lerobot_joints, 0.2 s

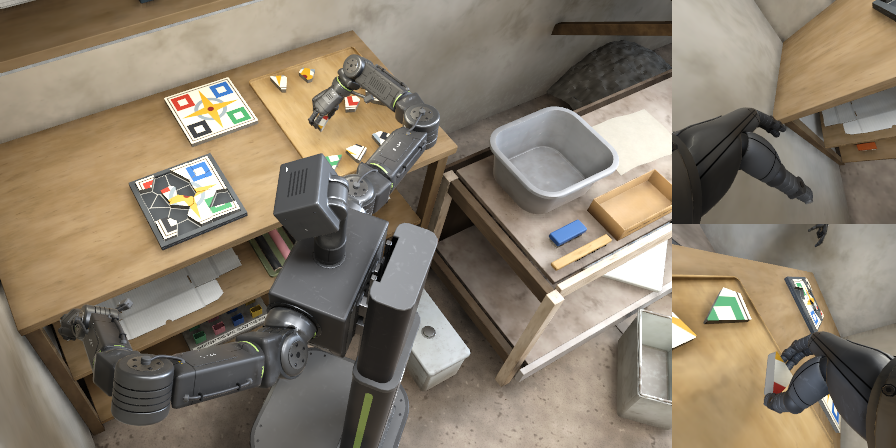R joints 92 109 -97 78 130 -75 -105, 314 -607 71, 23 -13 -96, 47 88 0, 40, tips 13 12 104, 20 66 105, 6 64 105, -9 35 47, -18 35 43. L joints -32 134 16 117 79 -26 57, 520 275 108, 0 -2 -100, -98 18 0, 79, tips 13 7 104, 20 -85 106, 5 -85 105, -8 -34 55, -18 -33 50. Torso joints 634. Base. Camera -182 741 1492, 18 -57 -80, -93 -37 6
{"right_j1.pos": 92.0, "right_j2.pos": 108.6, "right_j3.pos": -97.4, "right_j4.pos": 77.8, "right_j5.pos": 130.1, "right_j6.pos": -75.4, "right_j7.pos": -105.3, "right_grip.pos": 50, "right_thumb_x.pos": 12.9, "right_thumb_y.pos": 12.0, "right_thumb_z.pos": 104.4, "right_index_x.pos": 19.8, "right_index_y.pos": 65.8, "right_index_z.pos": 105.3, "right_middle_x.pos": 5.6, "right_middle_y.pos": 64.1, "right_middle_z.pos": 105.1, "right_ring_x.pos": -8.6, "right_ring_y.pos": 35.3, "right_ring_z.pos": 47.1, "right_little_x.pos": -18.3, "right_little_y.pos": 35.5, "right_little_z.pos": 42.8, "left_j1.pos": -32.1, "left_j2.pos": 133.8, "left_j3.pos": 15.7, "left_j4.pos": 116.7, "left_j5.pos": 78.9, "left_j6.pos": -25.6, "left_j7.pos": 56.9, "left_grip.pos": 98, "left_thumb_x.pos": 13.0, "left_thumb_y.pos": 6.9, "left_thumb_z.pos": 104.4, "left_index_x.pos": 19.7, "left_index_y.pos": -84.7, "left_index_z.pos": 105.6, "left_middle_x.pos": 5.5, "left_middle_y.pos": -84.9, "left_middle_z.pos": 105.4, "left_ring_x.pos": -8.2, "left_ring_y.pos": -33.9, "left_ring_z.pos": 55.5, "left_little_x.pos": -17.6, "left_little_y.pos": -33.3, "left_little_z.pos": 50.0, "t1.pos": 634.5, "forward.pos": 0.0, "left.pos": 0.0, "turn_left.pos": 0.0}

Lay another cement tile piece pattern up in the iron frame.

{"right_j1.pos": 92.0, "right_j2.pos": 107.9, "right_j3.pos": -97.8, "right_j4.pos": 76.9, "right_j5.pos": 130.3, "right_j6.pos": -75.4, "right_j7.pos": -105.5, "right_grip.pos": 32, "right_thumb_x.pos": 13.9, "right_thumb_y.pos": 28.0, "right_thumb_z.pos": 101.6, "right_index_x.pos": 19.7, "right_index_y.pos": 57.6, "right_index_z.pos": 104.2, "right_middle_x.pos": 5.3, "right_middle_y.pos": 55.8, "right_middle_z.pos": 103.1, "right_ring_x.pos": -8.7, "right_ring_y.pos": 35.5, "right_ring_z.pos": 46.9, "right_little_x.pos": -18.0, "right_little_y.pos": 35.5, "right_little_z.pos": 42.7, "left_j1.pos": -32.9, "left_j2.pos": 134.4, "left_j3.pos": 16.2, "left_j4.pos": 116.0, "left_j5.pos": 79.4, "left_j6.pos": -25.6, "left_j7.pos": 56.8, "left_grip.pos": 98, "left_thumb_x.pos": 12.9, "left_thumb_y.pos": 7.4, "left_thumb_z.pos": 104.3, "left_index_x.pos": 19.6, "left_index_y.pos": -83.8, "left_index_z.pos": 105.6, "left_middle_x.pos": 5.5, "left_middle_y.pos": -84.7, "left_middle_z.pos": 105.4, "left_ring_x.pos": -8.2, "left_ring_y.pos": -33.9, "left_ring_z.pos": 55.8, "left_little_x.pos": -18.2, "left_little_y.pos": -33.4, "left_little_z.pos": 49.3, "t1.pos": 634.5, "forward.pos": 2.8, "left.pos": -25.1, "turn_left.pos": 1.9}
